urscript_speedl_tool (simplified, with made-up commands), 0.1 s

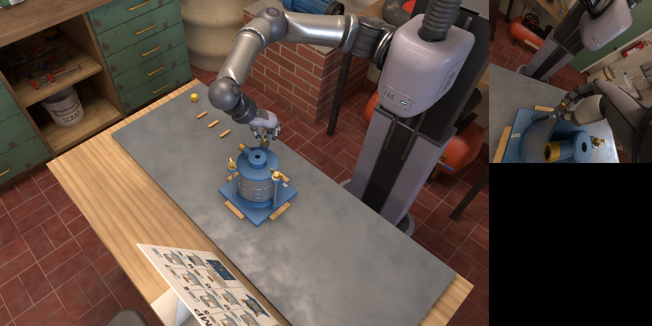R 32 720 659, 0 100 1, 98 0 18, 9, tips 13 28 104, 20 49 105, 6 52 106, -8 34 55. Base. Camera 1755, -2 78 62, 100 3 0

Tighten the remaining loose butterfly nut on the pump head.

speedl(in_tool([-0.004, 0.011, -0.001, -0.01, 0.00, 1.73]), a=5)
rq_move(255)
set_thumb([0.010, 0.084, -0.037])
set_index([0.003, -0.035, -0.014])
set_middle([0.000, -0.037, -0.025])
set_ring([0.000, 0.005, -0.017])
set_base([0.000, 0.000, 0.00])
